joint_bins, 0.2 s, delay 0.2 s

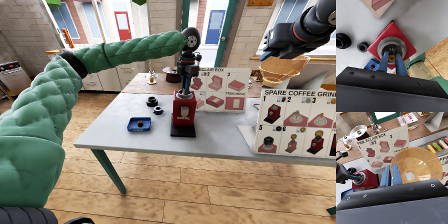R joints 92 54 -52 135 -114 103 67, 627 -216 400, 80 3 -60, 3 -100 0, 7. L joints 102 35 -84 109 103 -99 -151, 691 50 231, 0 0 -100, -73 -68 0, 19. Torso joints 506. Camera 147 18 479, 78 18 -60, 22 -98 0

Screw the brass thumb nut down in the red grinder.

128 128 128 128 128 128 128 0 128 128 128 128 128 128 128 75 128
